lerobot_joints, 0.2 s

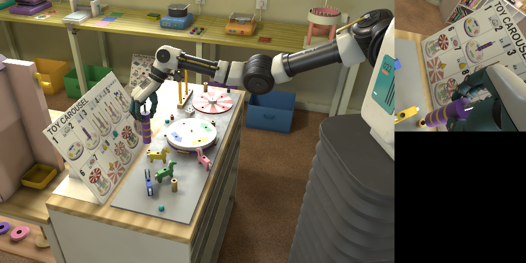R joints 50 26 49 42 -73 -45, 628 -419 984, 2 0 -100, 89 45 2, 22, tips 16 28 124, 24 64 125, 6 66 125, -10 43 55, -22 42 51. Torso joints 449. Base. Camera 560 622 1652, -9 -81 -58, -99 11 0
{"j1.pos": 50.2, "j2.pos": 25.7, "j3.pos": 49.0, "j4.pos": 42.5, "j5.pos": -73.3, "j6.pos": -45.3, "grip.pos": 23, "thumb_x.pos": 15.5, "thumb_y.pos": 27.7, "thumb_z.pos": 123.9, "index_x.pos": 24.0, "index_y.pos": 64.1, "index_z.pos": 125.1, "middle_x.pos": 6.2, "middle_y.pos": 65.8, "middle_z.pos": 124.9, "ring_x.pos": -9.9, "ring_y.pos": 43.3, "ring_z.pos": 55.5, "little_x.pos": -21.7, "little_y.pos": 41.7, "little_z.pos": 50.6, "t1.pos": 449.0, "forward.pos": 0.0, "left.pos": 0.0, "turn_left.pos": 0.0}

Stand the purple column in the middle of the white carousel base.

{"j1.pos": 46.8, "j2.pos": 31.1, "j3.pos": 52.7, "j4.pos": 51.9, "j5.pos": -79.7, "j6.pos": -54.4, "grip.pos": 8, "thumb_x.pos": 18.1, "thumb_y.pos": 53.5, "thumb_z.pos": 114.1, "index_x.pos": 21.7, "index_y.pos": 50.2, "index_z.pos": 120.6, "middle_x.pos": 5.7, "middle_y.pos": 52.3, "middle_z.pos": 118.9, "ring_x.pos": -10.3, "ring_y.pos": 42.8, "ring_z.pos": 55.5, "little_x.pos": -21.3, "little_y.pos": 41.7, "little_z.pos": 50.6, "t1.pos": 449.0, "forward.pos": 0.1, "left.pos": -0.3, "turn_left.pos": 0.0}
